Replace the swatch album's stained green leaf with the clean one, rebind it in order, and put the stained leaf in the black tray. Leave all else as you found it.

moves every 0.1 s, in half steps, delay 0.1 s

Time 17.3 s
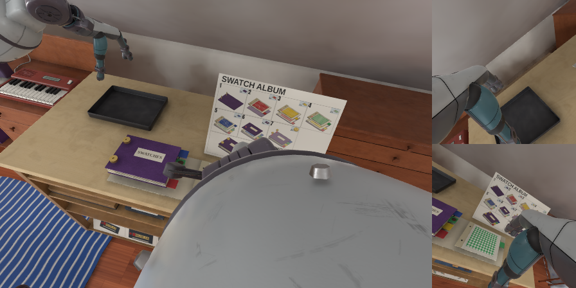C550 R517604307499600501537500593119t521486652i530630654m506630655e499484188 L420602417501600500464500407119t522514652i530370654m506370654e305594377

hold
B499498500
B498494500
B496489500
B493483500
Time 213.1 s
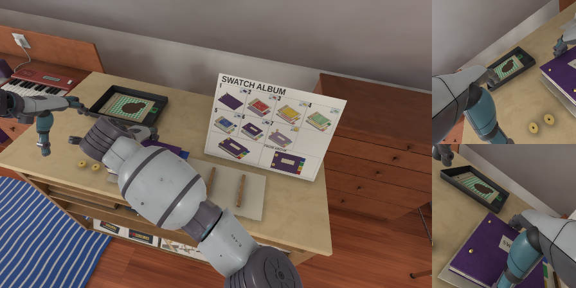C550 R446647356499600500525500597119t522476645i530640647m506636650e531618261 L389633365500600500477500403119t522532641i530353642m506352643e270575313

R502496499
R501498497
R501504497
R500510500
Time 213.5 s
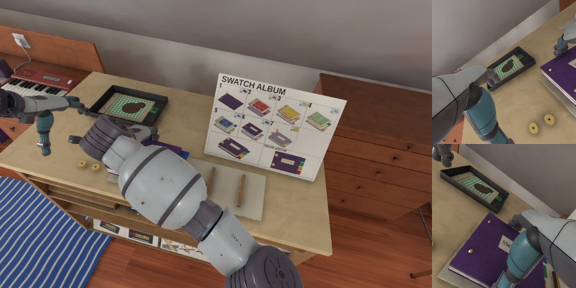C550 R446647355499600500525500597119t523476645i530640647m506636651e531618261 L389633366500600500477500403119t522532641i530353642m506352643e270575313

R500508500
hold
hold
R500502500
R500496500e504492502
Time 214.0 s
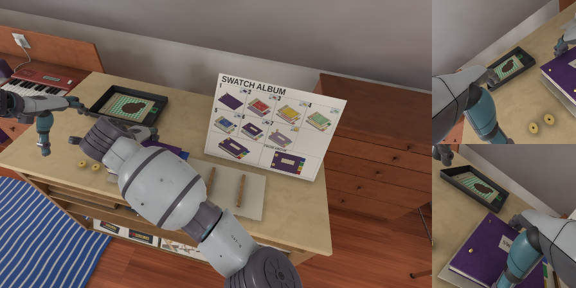C550 R446647355499600500525500597119t523476645i530640647m506636651e531618261 L389633366500600500477500403119t522532641i530353642m506352643e270575313

R500496500
R502498499
R502504499
R500508500500498500500t497504501
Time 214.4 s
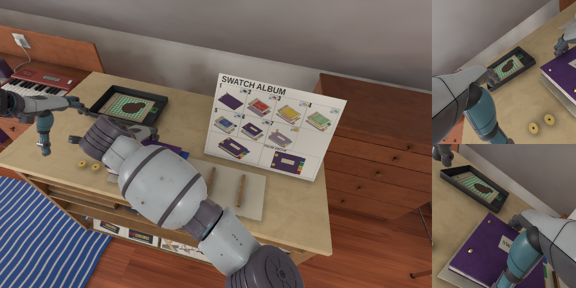C550 R446647355499600500525500597119t523476645i530640647m506636651e531617261 L389633366500600500477500403119t522532641i530353642m506352643e270575313

R500508500
R500504500
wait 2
Lt500499500i500501501
Lt500496503i501505504m501503502
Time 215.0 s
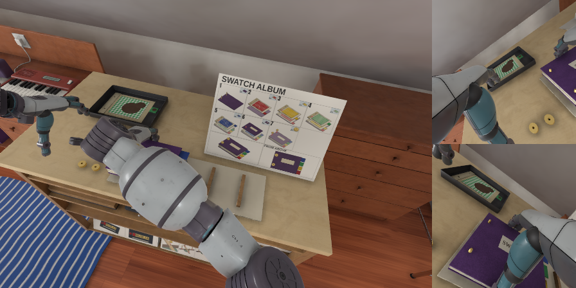C550 R446648355499600500524500597119t522476645i530640647m506636651e531618261 L389633366500600500477500403119t522532641i530353642m506352643e270575313

Lt503491506i502513509m502508506
Lt497485509i504509508m503514510
Lt500486508i503514508m502515510
Lt502490505i501508504
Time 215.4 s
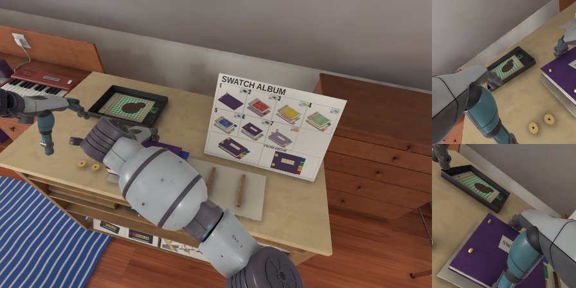C550 R446648355499600500524500597119t522476645i530640647m506636651e531618261 L389633366500600500477500403119t521518650i534364651m508364652e270575313

Lt501495502
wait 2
Rt499502502i500494503m500497501 Lt499500500
Rt501500500i500500501m500500501
Rt500500499i500501500m500501500
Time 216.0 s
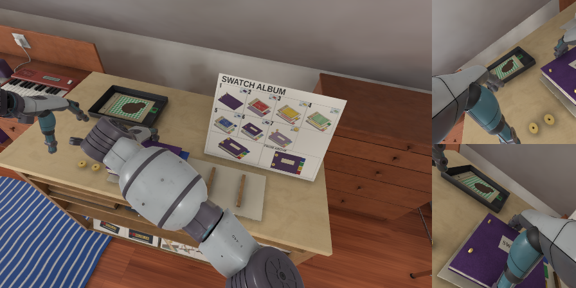C550 R446648355499600500524500597119t522474645i530641647m506637651e531618261 L389633366500600500477500403119t522514652i533370653m508370655e270575313

Rt498500499i500500499m500501499
Rt498499499i500500499m500501498
Rt500499499m500501498
Rt498495498i500505496m500506496
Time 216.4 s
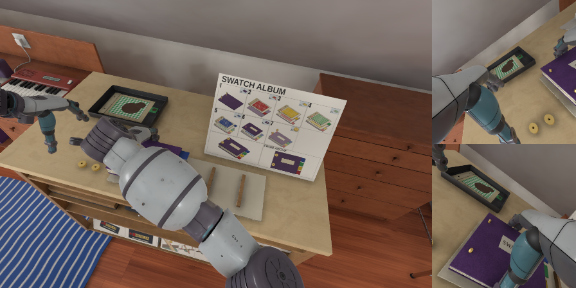C550 R446648355499600500524501597119t521472643i530643646m506638649e531618261 L389633366500600500477500403119t522514652i533370653m508370655e270575313

Rt498494497i500506495m500509494
Rt500494497
Rt501499499i500502499
R500490500i500500501 L498506497500496500500t500497501i500506501m501503500
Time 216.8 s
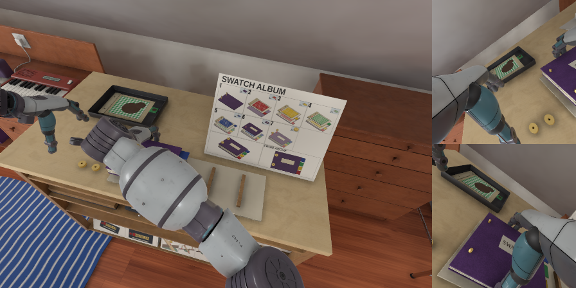C550 R446648355499600500524501597119t521466640i530648641m505647643e531618261 L389633366500600500477500403119t522514652i533370653m508370655e270575313

R500472500t501502501i500499501 L495516489500490500500t500493501i500510501m501507499
R502452499500498500500t500503501i500497502m500497502 L493528478500484500500t500490502i500512501m500510500
R506440499501494502500t500506503i500494504m500493505e514468508 L490542466500474500500t500489501i500511500m500511500
R509448499504486502500t500509505i500491506m500490507 L487550461500470500500t499490500i500510500m500511500
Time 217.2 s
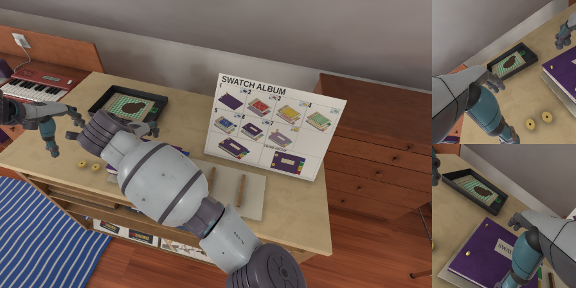C550 R447639355499600500522500598119t521470642i530645644m505645645e532613262 L388639361500600500490500401102t522504654i533383655m509380655e271577314

R511470498504474502500t500511507i500489507m500489507 L489550460500470500500t500490500i500510500m500511500
R510488496505466504500i500489508m500489507 L490544466500472500500t500491500i500510500m500511500
R508492497506464506500i500489506m500489504 L494532475501480502500t500491500i500511500m500511500
R511494498506466506500t500504502i500489504m500489502 L496518486499488503500t500491500i500511500m500511500
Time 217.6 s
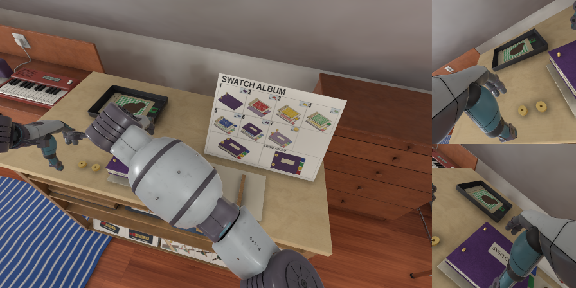C550 R448634355497600504499496600119t521481649i530632652m505631654e539611256 L386648354501600501509501400077t522492654i533396655m509394655e273583315

R511494498507466507500t500505503i500489503m500489501 Lt500491500i500511500m500511500
R511494498507464507500t500507503i500492501m500489500e532490464 Lt500491500i500511500m500511500
R512496497506464506500t500509503i500492500m500489500e529486468 L500500500t500491500i500511500m500511500
R512496497506466506500t500511502i500491500m500489500e524488471 Lt500491500i500507500m500511500
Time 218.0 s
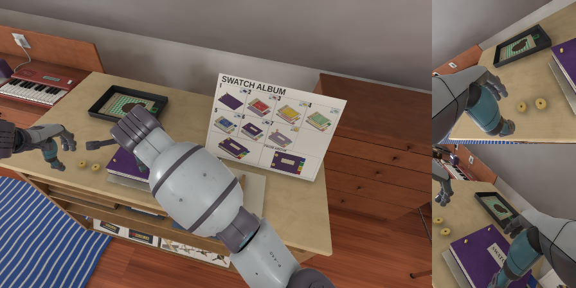C550 R450633354492599507473491596110t521488652i530620655m506617654e545609249 L385649353500600500511500401052t521481654i533410655m509407655e273583315

R511494498506466506500t500509501i500490500m500489500 Lt500490500i500505500m500505500
R511494498506464506500t500509500i500490500m500489500 Lt500489500i500504500m500505500
R511494498507464507500t500509500i500489500m500489500 Lt500499499
R512496497507466507500t500510500i500489500m500489500 Lt500495499i500505499m500506499
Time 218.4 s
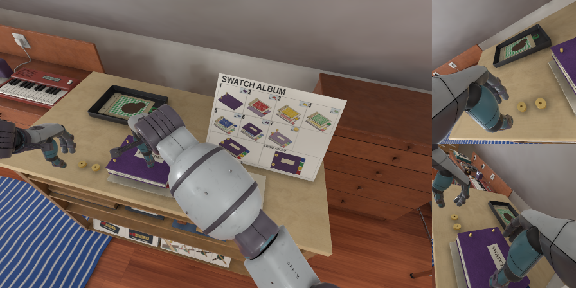C550 R452631354487599509449485584084t521500653i530607655m506603654e549607244 L385649353500600500511500401035t522471654i533416655m509415655e274583315

R512496497506466506500t500511500i500489500m500489500 Lt500498500i501501500m500502500
R513494499506466506500t500512500i500489500m500489500 Lt500497500i500501500m500501500
R512494500506466506500t500511500i500489500m500489500 Lt500493498i500503499m500503499
R511496498506464506500t500511500i500489500m500489500e501496502 Lt500498500i500499500m500499500
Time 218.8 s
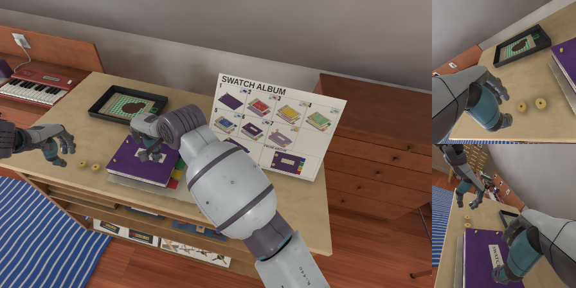C550 R455630353481598510429479567057t521514653i530593655m506589654e550606242 L385649353500600500511500401029t522468653i533419654m509418654e274583315

R511496498505464504500t500511500i500489500m500495500 Lm500499500
R513494499505466504500t500511500i500495500m500495500
R511494498505466504500t500511500i500495500m500498500
R509494499506466506500t500511500
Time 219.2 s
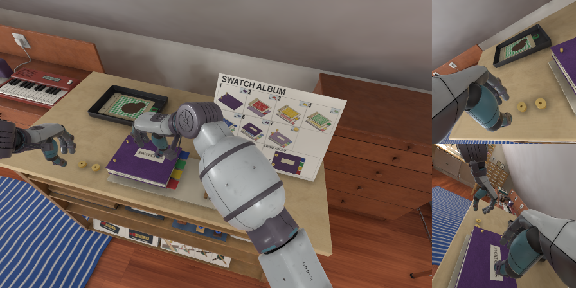C550 R457629352476597509414474545036t521527653i530583655m506582654e549607244 L385649353500600500511500401030t522467653i534417655m509417654e274583315

R509494499506468506500t500502499i500495499m500498499
R509496499502472503500t500500499i500499500m500499500
R504496500501480502500t500502500
R500498500500488500500t500503500i500499500
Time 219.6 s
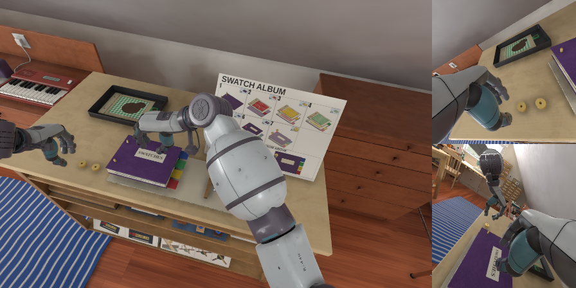C550 R458628352471595507408470525030t521531653i530581655m506581654e546609247 L385649353500600500511500401030t522467653i534417655m509417654e274583315

R500500500500496500500t501508499i500495499m500498499
Rt500501500i500501500m500501500
Rt500501500m500501500
Rt499499501
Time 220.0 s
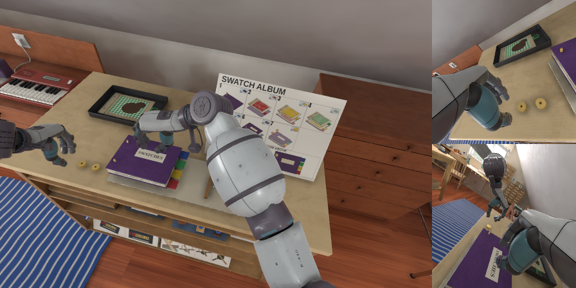C550 R458628352471595507408470524025t522535653i530580654m506581654e546609247 L385649353500600500511500401030t522467653i534417655m509417654e274583315

Ri500501500 L507504500
L518512503
L529522505e528512523
L534528505e535514525
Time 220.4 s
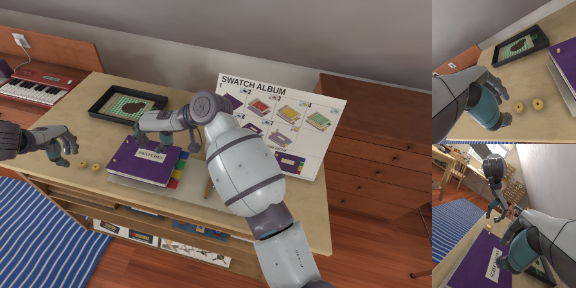C550 R458628352471595507408470524026t521535653i530581654m506581654e546609248 L389651354500600500511500401030t522467653i534417655m509417654e277585318

L531528504
L517530501
R500500500 L507528500
L500524500
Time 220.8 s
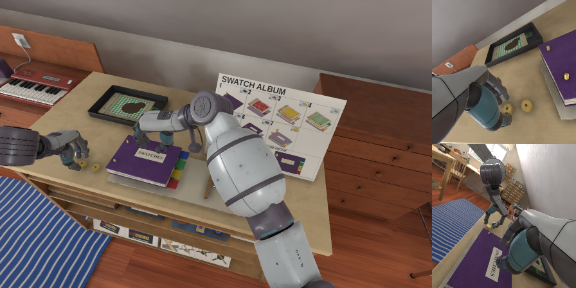C550 R458628352471595507408470524026t521535653i530581654m506581654e546609248 L393658354500600500512500401030t522467653i534417655m509417654e282589321

L500518500
hold
L500502500
Lt500498500i500502500m500501500
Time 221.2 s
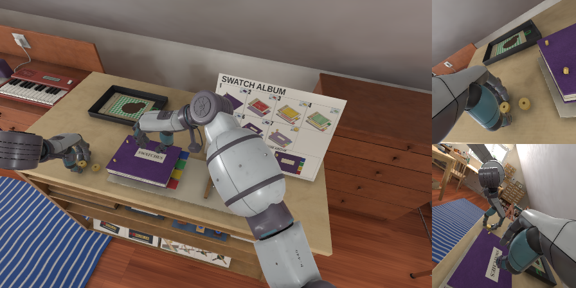C550 R458628352471595507408470524026t521535653i530581654m506581654e546609248 L393660354500600500511500401030t522467653i534417655m509417654e282590320

Lt500495500i500505500m500505500
Lt500491500i500508500m500508500
Lt500495500i500505500m500504500
Lt500495500i500505500m500505500
Lt500497499i500501499m500501499
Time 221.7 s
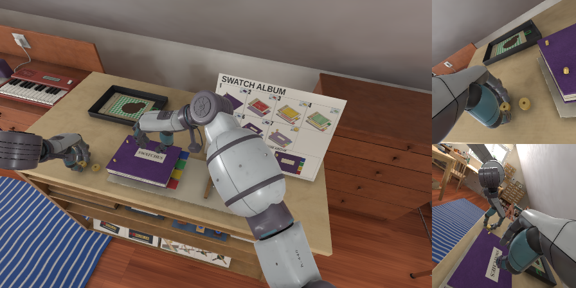C550 R458628352471595507408470524026t521535653i530581654m506581654e546609247 L393660354500600500511500401019t522462654i534423655m509422655e282590320

Lt500492498i499503499m500504499
Lt501487496i499505498m500505497
Lt501487496m500506497
Lt501487496i499506498m499507497
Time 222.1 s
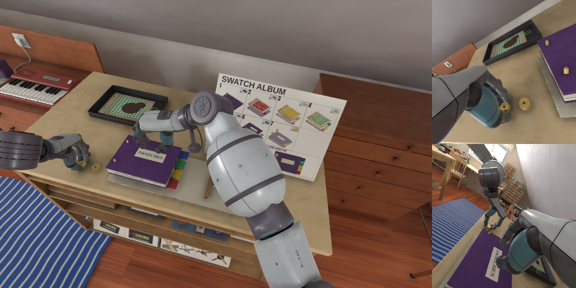C550 R458628352471595507408470524026t521535653i530581654m506581654e546609247 L393660354500600500511500401017t522460653i534424654m509423654e282590320

hold
hold
R500510500 L500480500
R500522500 L500458500500498500500
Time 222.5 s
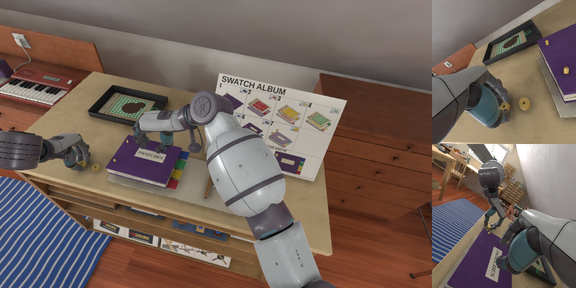C550 R458628352471595507408470524026t521535653i530581654m506581654e546609247 L393660354500600500511500401016t521460653i534424654m508423654e282589320

R502528499e500504496 L500446500500486500500e510482513
R502528499 L502446499500474500500e525486522
R502528499 L503444501500466500500e536492527
R500528500 L504444500500462500500e545496531
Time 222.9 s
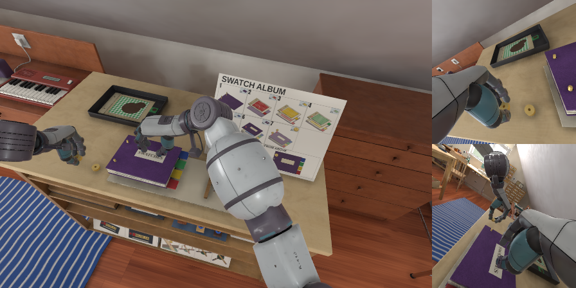C550 R459634352471595507408470524026t521535653i530581654m506581654e546611246 L393648354501600500525500403016t521459653i534424654m508423654e285587324

R500526500 L512448497499464503500e556500536
R500522500 L528454492499468503500e565488544
R501514502 L559468482499480503500e585464558
L586476475e606444564
